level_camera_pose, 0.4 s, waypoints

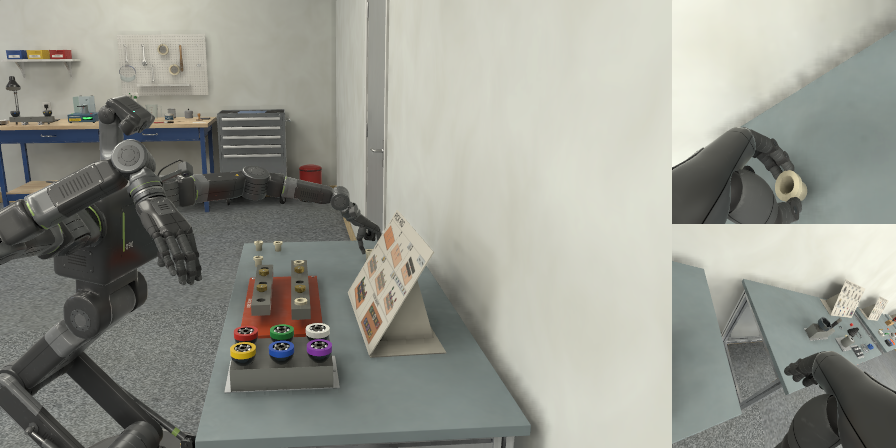R -304 385 1105, 0 100 0, 72 0 -70, 96, tips 15 -12 123, 21 106 124, 4 106 125, -13 107 122, -28 104 102. L 115 670 2106, 0 100 0, -97 0 -26, 27, tips 15 -27 124, 24 -68 126, 6 -69 125, -10 -40 63, -21 -40 58. Base. Camera 706, 0 26 97, 100 1 0
R424596526500600500572500430096t500500500i500500500m500500500r500500500l500500500 L529668777500600500403500474027t500500500i500500500m500500500r500500500l500500500 B500500500

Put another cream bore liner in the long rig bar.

L529663776500600500403500475011t501485496i499510497m500510497r500500495l500500497
